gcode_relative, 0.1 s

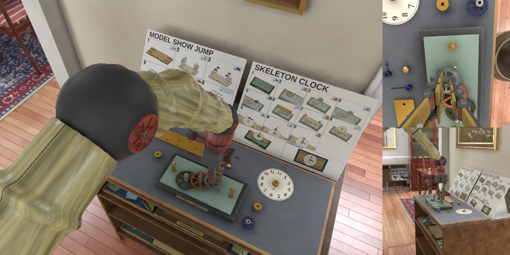R 659 -90 85, 1 0 -100, -100 2 -1, 11. Base. Camera 200 -225 895, 58 27 -77, 44 -90 1

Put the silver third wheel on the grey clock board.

G91 G1 X0.2 Y0.2 Z3.0 A0.0 B0.0 C0.0 S7.4
